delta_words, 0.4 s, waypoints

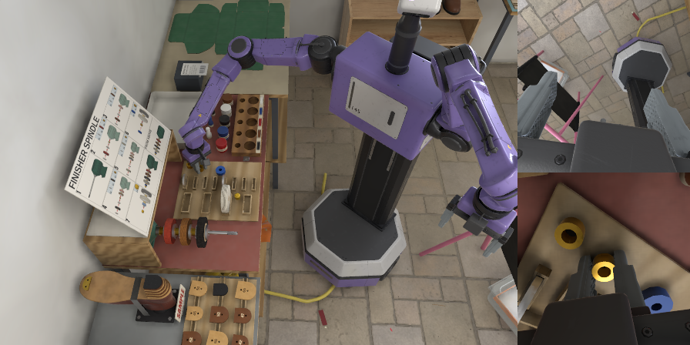R -274 1333 963, -1 100 0, 74 1 67, 23. L 420 854 422, 0 100 0, -73 0 69, 94. Camera 1347, -3 82 57, 100 4 0

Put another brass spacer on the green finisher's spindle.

R up 18 near 1 tipaway 0 close 13 L right 0 tipaway 0
